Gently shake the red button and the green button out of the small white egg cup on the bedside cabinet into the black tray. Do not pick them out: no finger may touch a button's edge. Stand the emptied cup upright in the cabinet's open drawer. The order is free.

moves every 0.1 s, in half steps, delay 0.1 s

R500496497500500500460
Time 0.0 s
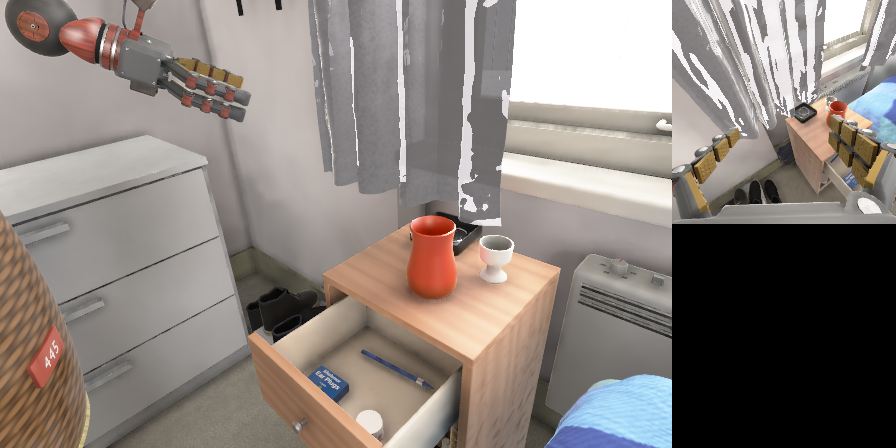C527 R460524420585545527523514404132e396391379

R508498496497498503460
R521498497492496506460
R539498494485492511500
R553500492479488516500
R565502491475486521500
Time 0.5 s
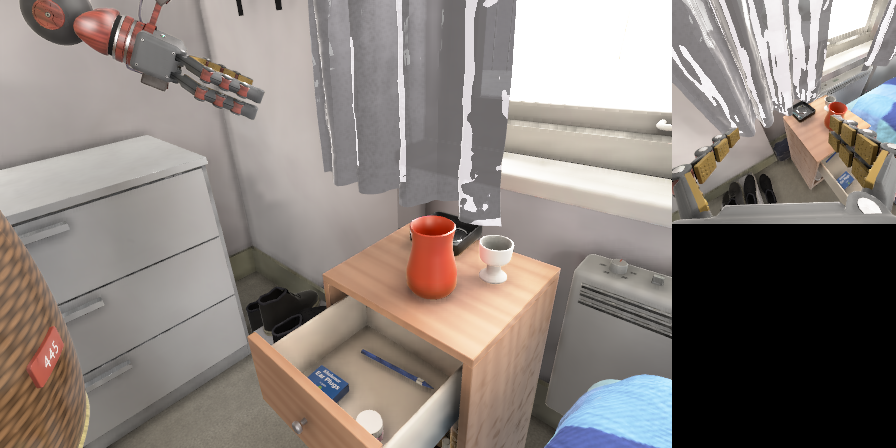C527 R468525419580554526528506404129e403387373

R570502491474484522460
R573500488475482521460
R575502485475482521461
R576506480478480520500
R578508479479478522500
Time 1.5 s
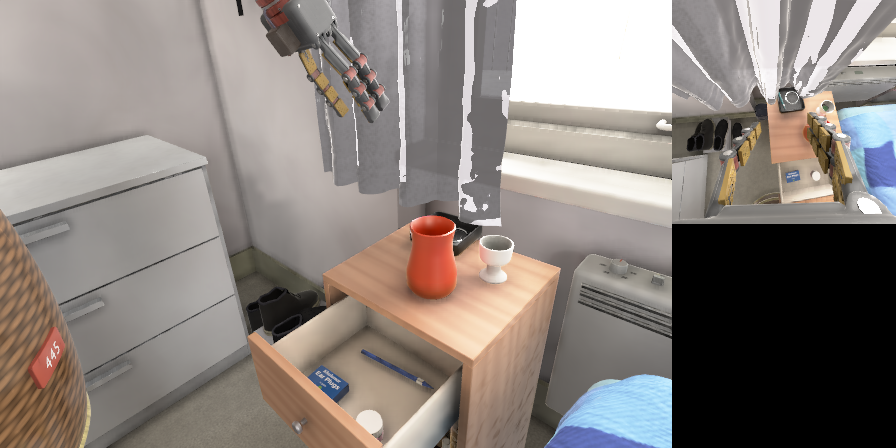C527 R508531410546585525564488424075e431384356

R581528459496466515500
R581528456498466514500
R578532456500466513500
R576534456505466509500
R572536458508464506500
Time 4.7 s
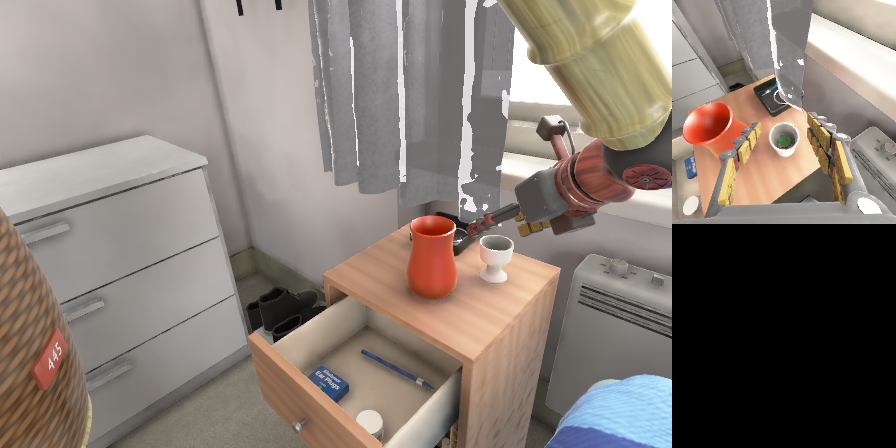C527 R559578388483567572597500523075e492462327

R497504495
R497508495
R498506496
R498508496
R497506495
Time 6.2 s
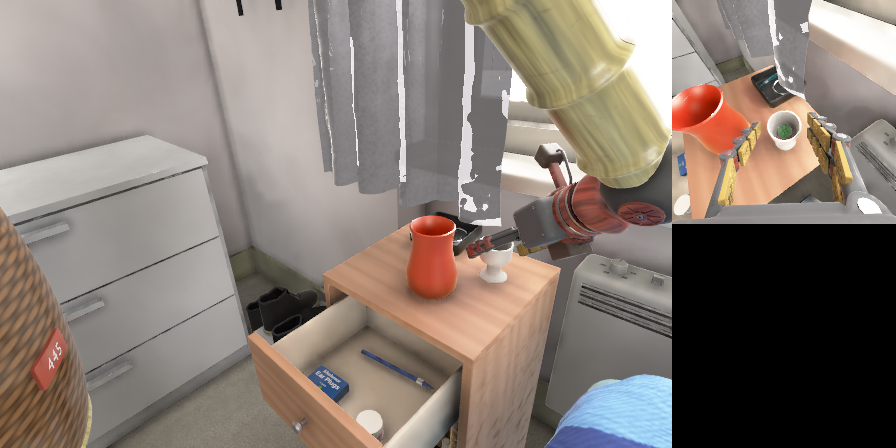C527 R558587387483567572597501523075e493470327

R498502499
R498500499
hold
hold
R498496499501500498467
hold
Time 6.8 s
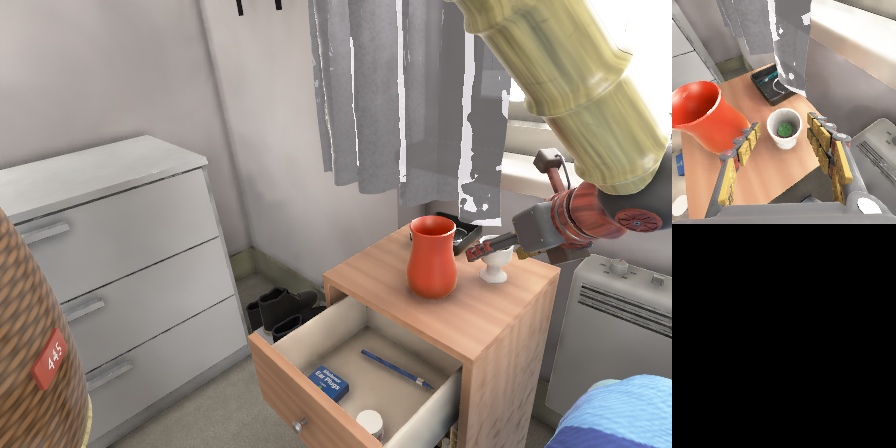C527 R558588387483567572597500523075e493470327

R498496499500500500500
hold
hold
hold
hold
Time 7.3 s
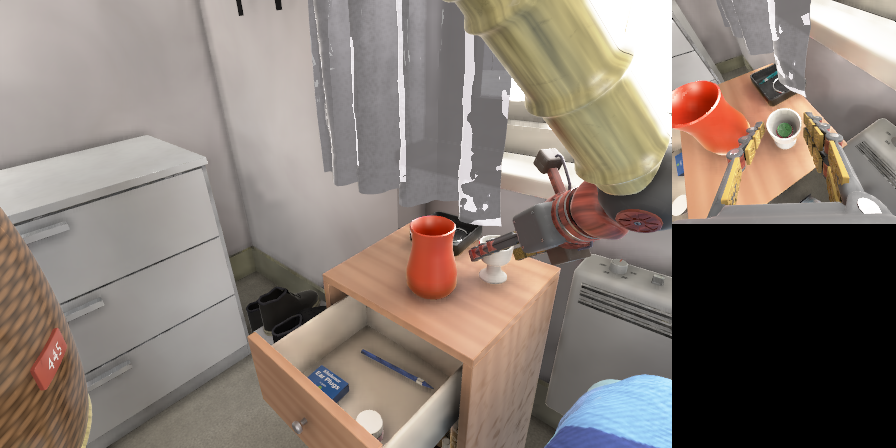C527 R558588387483567572597500523055e493470327

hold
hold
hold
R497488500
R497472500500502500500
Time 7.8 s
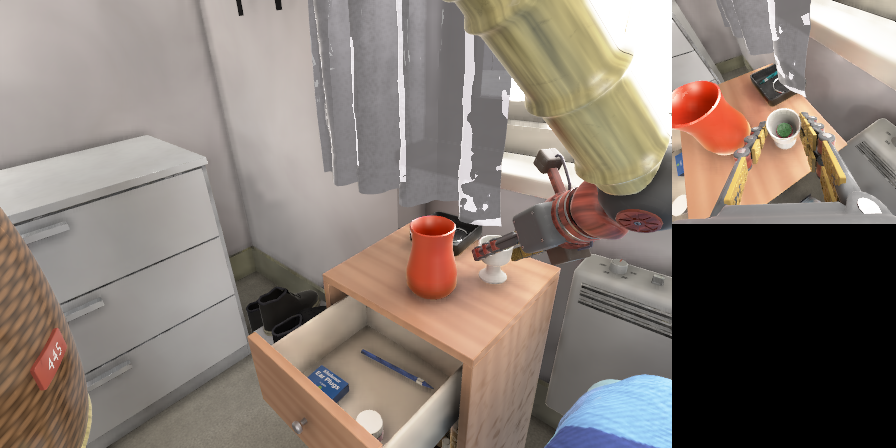C527 R558588387483567572597500523051e493470327

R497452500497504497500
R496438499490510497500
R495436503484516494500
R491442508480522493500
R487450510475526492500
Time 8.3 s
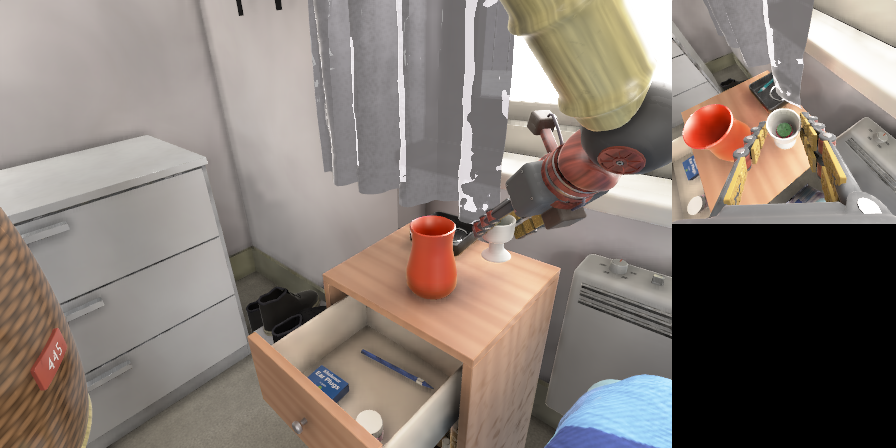C527 R558576388492573568599498514052e491453328

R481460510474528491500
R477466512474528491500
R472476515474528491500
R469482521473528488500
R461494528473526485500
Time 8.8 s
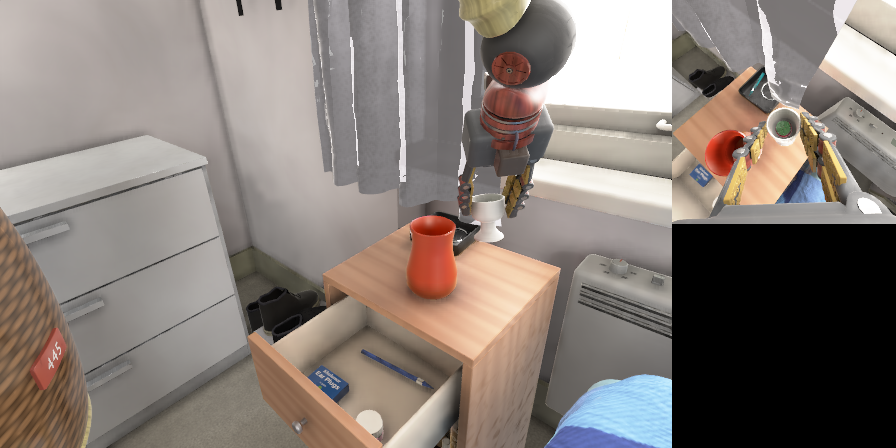C527 R553568391514586549599490489053e480428338

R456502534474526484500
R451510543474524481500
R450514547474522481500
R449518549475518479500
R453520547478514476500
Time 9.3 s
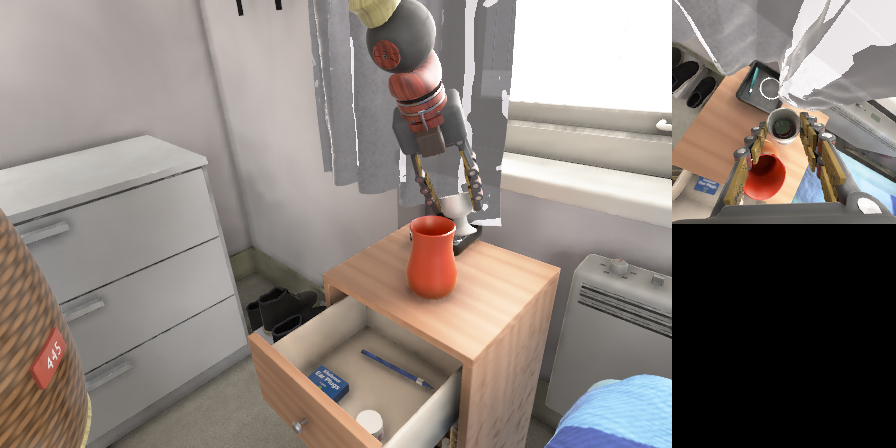C527 R541570403539590521590468472051e466419360

R457524542478512474500
R466522534476510472500
R480522527475506471500
R492520519476502472500
R500516513478500476500
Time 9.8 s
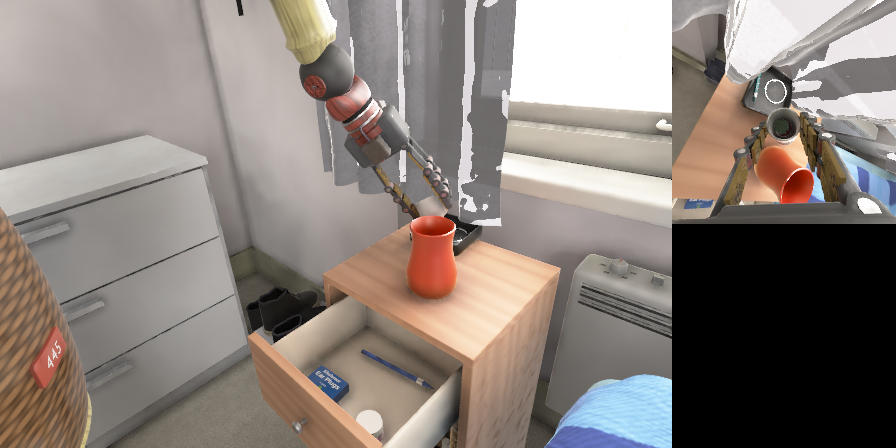C527 R534576412558581501579444474051e458425377

R505512507483500480500
R505506504486500486500
R500504500492500491500
hold
hold
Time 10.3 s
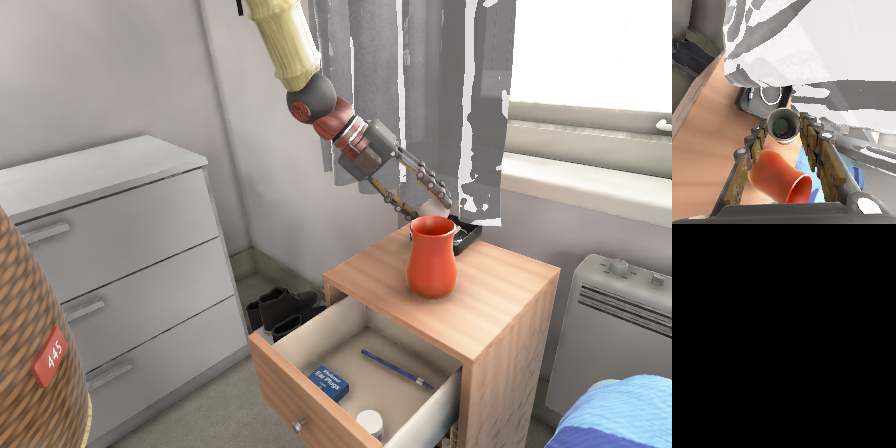C527 R535579414569572492570431482051e455434386

R500496497500500500500
hold
hold
R500500500490496497500
R503502500480492493500
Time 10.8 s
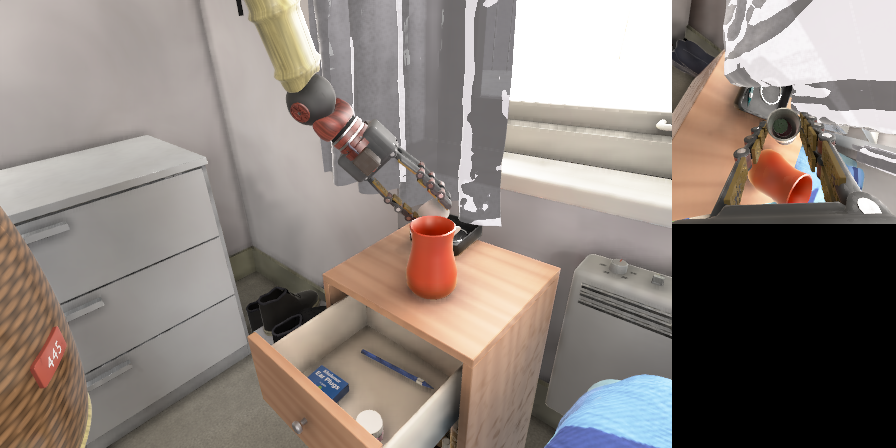C527 R535579414569571491570430484051e454435387

R503506503471490491500
R506504505468490489500
R505506504465490489500
R505508504466490487500
R505508504471490488500
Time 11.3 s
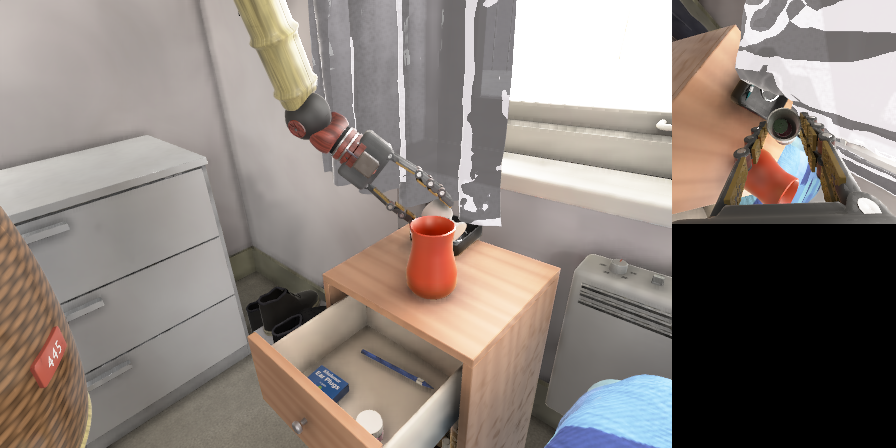C527 R537581415576562479564424509051e452443392

R503504503476492491500
R502500501487496494500
hold
hold
R498494496500500500500
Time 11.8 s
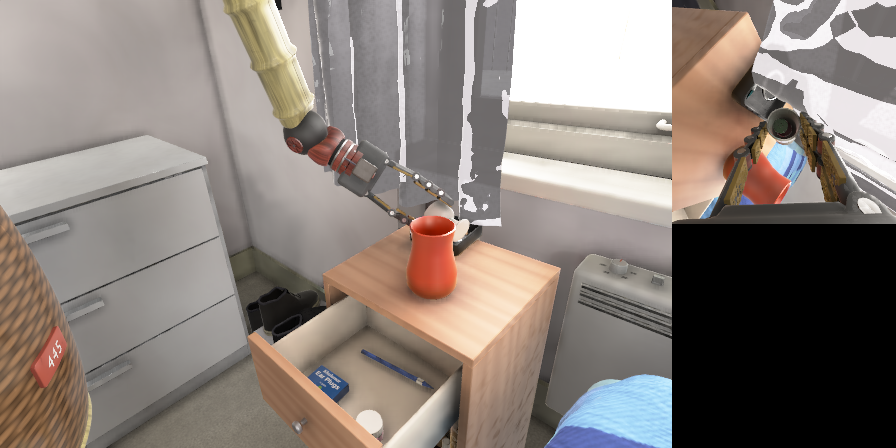C527 R537583416580554474559423522051e451452396

R498496496498500499500
R500500497488498495500
R501504498479494490500
R503506500473492485500
R503504500472492484500
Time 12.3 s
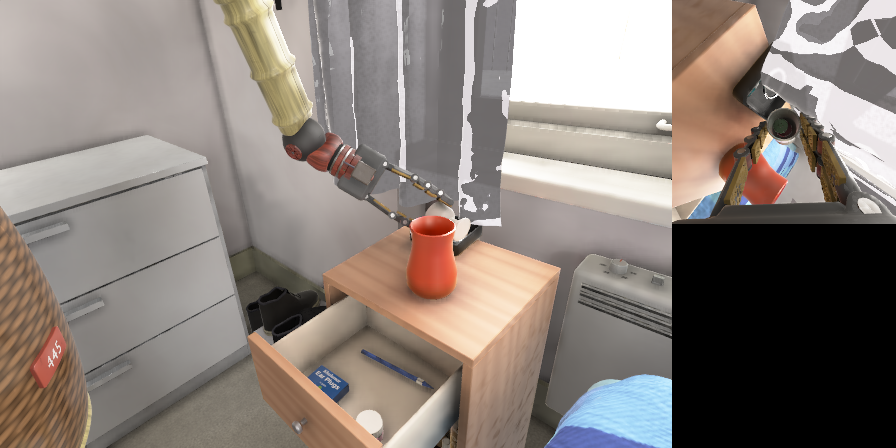C527 R538584416584546470554423534051e450458399

R501496498473494483500
R500488497477494484500
R500494497482494485500
R501504496485496487500
R499504494486496488500
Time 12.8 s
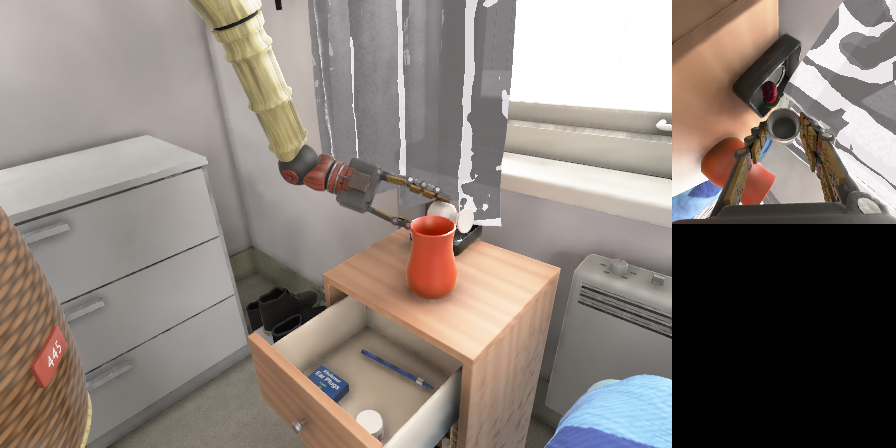C527 R538584416590529467543425550051e448468401

R500490497488496490500
R498492499489498491500
R500504497492500494500
R500502497494500495500
R501488498495498493500
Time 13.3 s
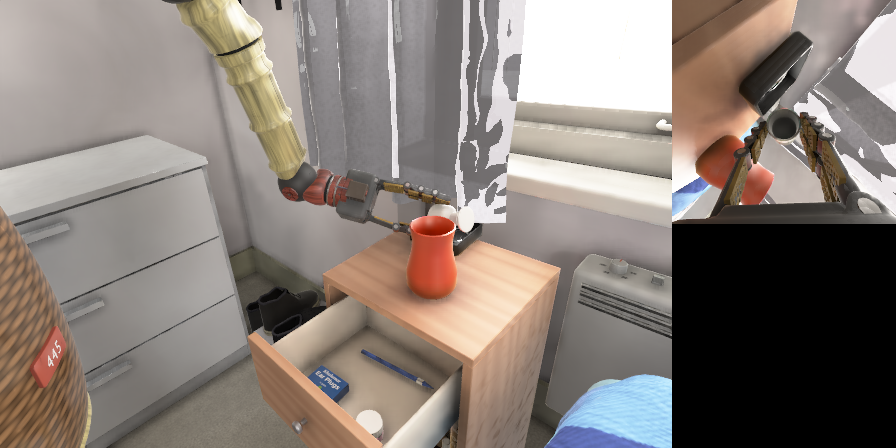C527 R539585415592518466536427558051e447477402

R498492499
R497504497497500497500
R497508497498500499500
hold
hold
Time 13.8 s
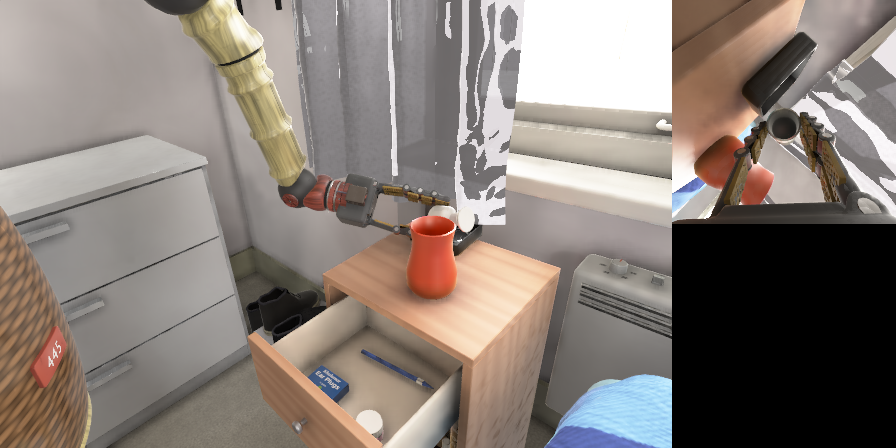C527 R539586415593516467534427560051e447480402

R500494497
hold
hold
hold
R500496497
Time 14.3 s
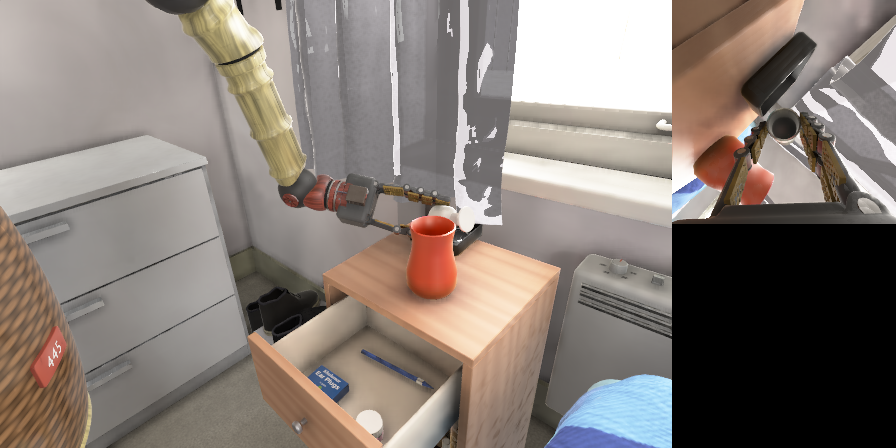C527 R539585415593516467534427560051e447480402

hold
hold
hold
hold
hold
hold
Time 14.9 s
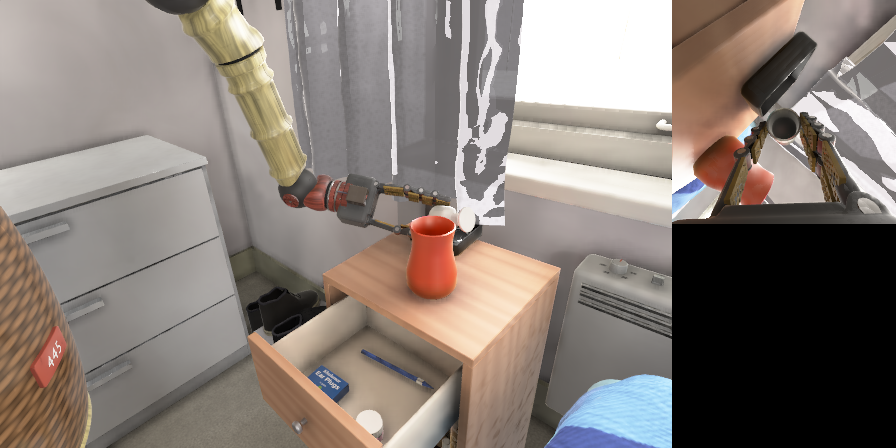C527 R539585415593516467534427560051e447480402

R487492497508502499500
R473490495517504498500
R457484498525508498500
R447484498531512497500
R440482500535512495500
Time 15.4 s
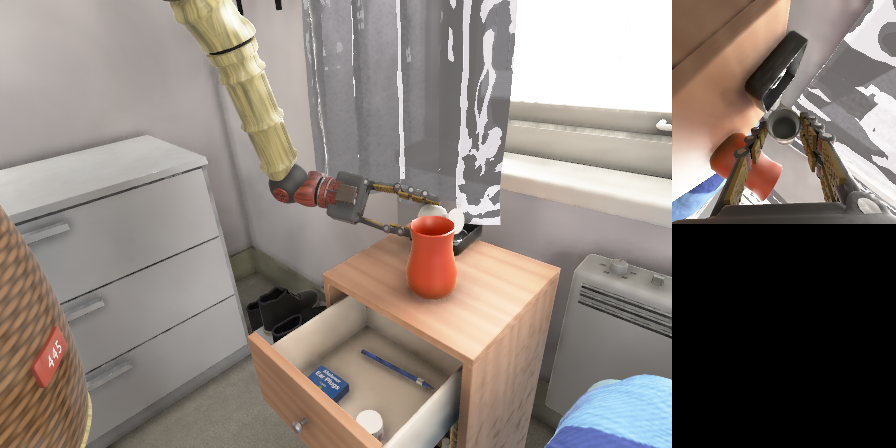C527 R533584415592520466535420548051e445475403

R436484499537514497500
R436486496537514497500
R440484491537516497500
R441486480538516495500
R442488473538518495500
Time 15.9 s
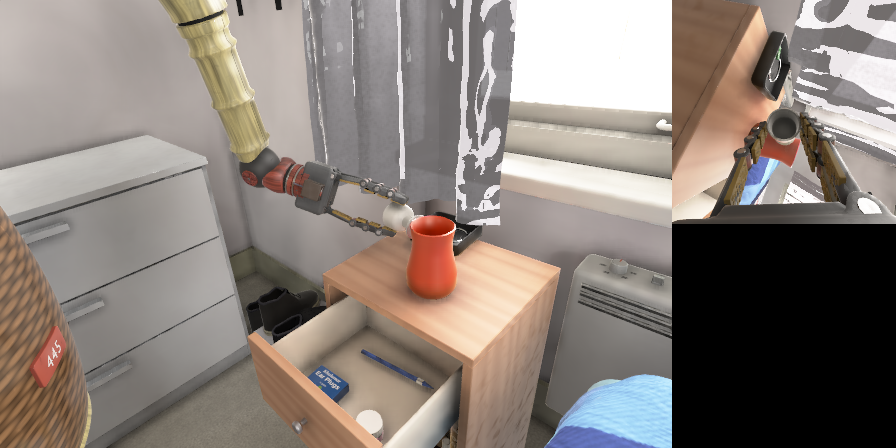C527 R517581414589529463536408516051e437464407

R446490462535518495500
R451492456534520497500
R454494449534520497500
R458496444535520495500
R462498440535520495500
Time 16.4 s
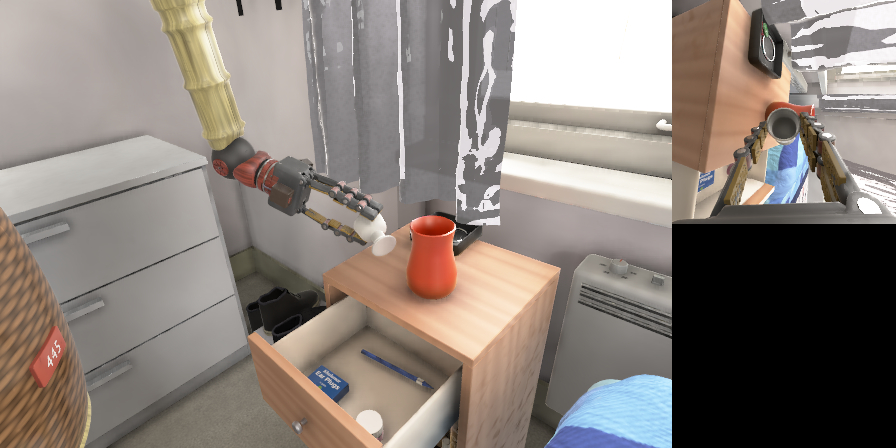C527 R503580402583539460532408476051e432451406

R466500438534520497500
R469502437534522497500
R472506437534522497500
R473512439534522497500
R478516440534520497500
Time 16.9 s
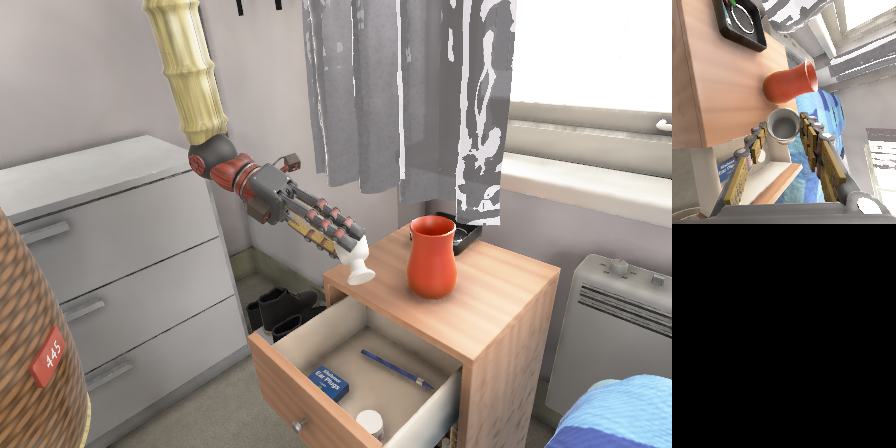C527 R495582386577549460522420444051e434444402

R484522445534520497500
R485526449535520498500
R490532453535520498500
R493536455534520500500
R496540461534520500500
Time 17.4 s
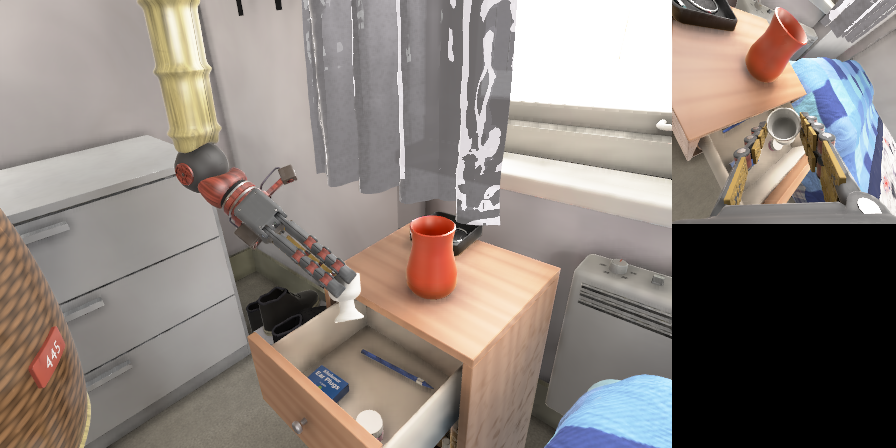C527 R492589375572559463510439422051e439444397

R500542466535518498500
R503546469535518498500
R506548471535520498500
R509550476534520500500
R514550483535518498500
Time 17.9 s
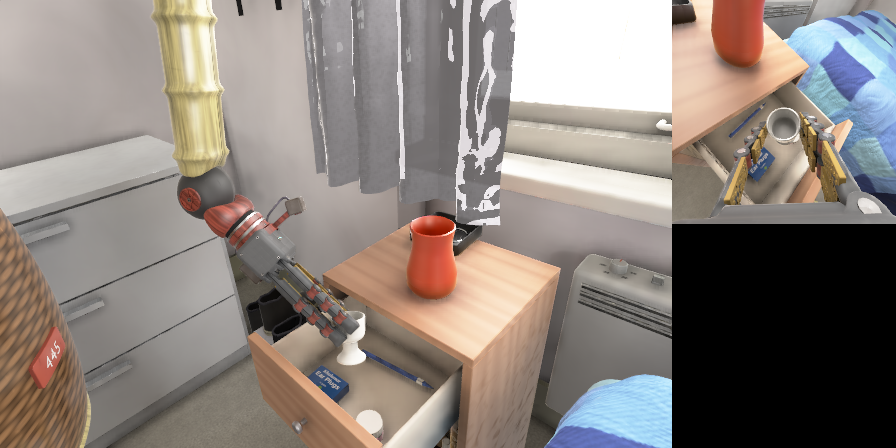C527 R494603366566570472493469405051e450451388

R520550491535518498500
R525552498534518500500
R526552503528514500500
R520552507524510499500
R512542507516506500500
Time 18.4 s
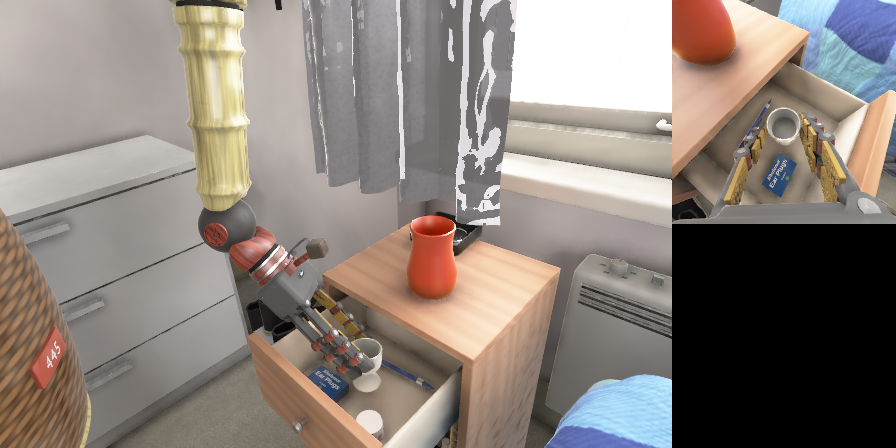C527 R499616366563575482480493402051e457459381

R503530503
R498514499
hold
hold
hold
R498498499
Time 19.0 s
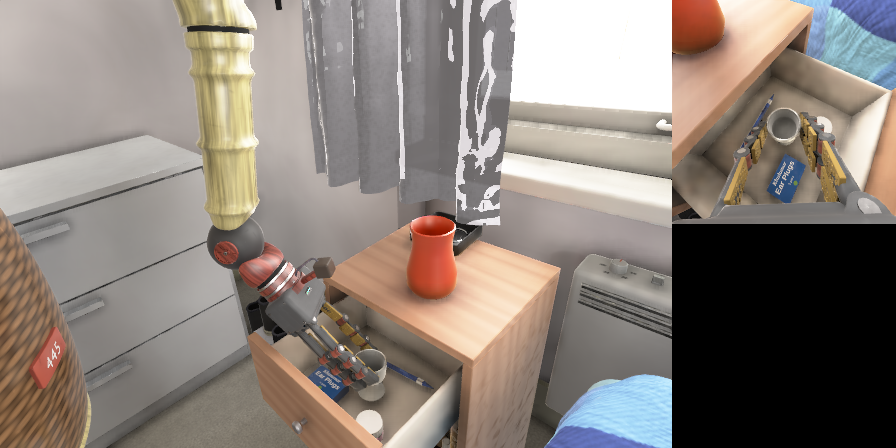C527 R500622367563576484478498402051e459465380

R500504500
R500508500
R500508497501500498500
R498506499
R498508499
